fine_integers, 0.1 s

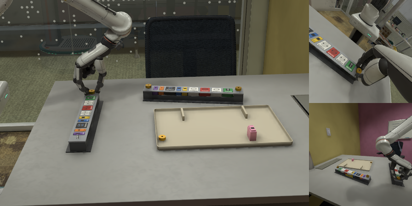R 525 134 66, 0 0 -100, -100 -2 0, 23, tips 21 44 176, 34 89 178, 9 87 177, -14 61 80, -31 59 72. Base. Camera 624 -1525 741, 9 91 -41, 99 -11 -2
52547,13363,6634,22439,-21913,-10,2298,2067,4391,17619,3392,8912,17798,881,8726,17679,-1410,6111,7965,-3108,5909,7204,0,0,0

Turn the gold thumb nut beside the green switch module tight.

52571,13470,6557,26526,-16699,49,2493,2101,4309,17615,3392,8942,17807,881,8909,17678,-1419,6079,8053,-3043,5896,7230,12,4,0
